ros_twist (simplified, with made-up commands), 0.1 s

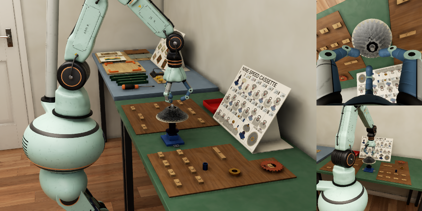R 358 -159 185, 0 1 -100, 85 53 0, 48, tips 0 -32 133, 28 16 133, -28 16 133. Base. Camera -362 -1550 718, 40 86 -33, 91 -42 -1

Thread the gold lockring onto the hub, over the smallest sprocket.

twist: {linear: {x: 0.037, y: -0.216, z: -0.015}, angular: {x: -0.01, y: -0.01, z: 0.26}}
gripper: {position: 0.049}
thumb: {thumb_x: 0.000, thumb_y: 0.000, thumb_z: 0.000}
index: {index_x: 0.000, index_y: 0.000, index_z: 0.000}
middle: {middle_x: 0.000, middle_y: 0.000, middle_z: 0.000}
cmd_vel: {linear: {x: 0.000, y: 0.000}, angular: {z: 0.00}}
